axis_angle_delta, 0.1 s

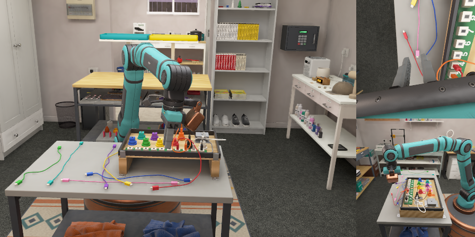R 645 548 154, 8 -10 -99, -80 -61 0, 22. Camera 1609 1023 568, -87 -40 -29, -42 91 2

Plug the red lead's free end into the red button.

position: 1.8 0.6 -4.2; rotation: -0.74 -0.62 0.24 20.7
